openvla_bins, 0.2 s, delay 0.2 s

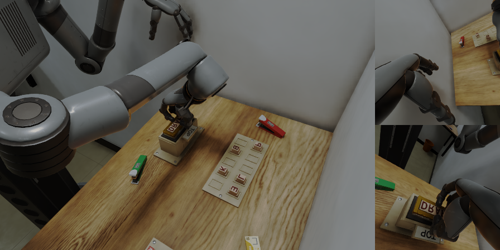R -27 -6 747, 7 70 71, -72 -46 52, 8, tips 18 29 106, 25 63 107, 6 44 75, -13 40 66. L -56 -284 815, 7 70 71, -99 -4 13, 96, tips 17 13 122, 29 -106 123, 6 -107 125, -18 -107 121. Base. Camera 605, -6 -70 -71

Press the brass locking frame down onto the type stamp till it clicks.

128 130 130 128 128 128 38 128 127 128 128 128 128 128 128 128 128 128 128 128 128 128 128 128 128 255 128 128 128 128 128 128 128 128 128 128 128 128 128 128 128
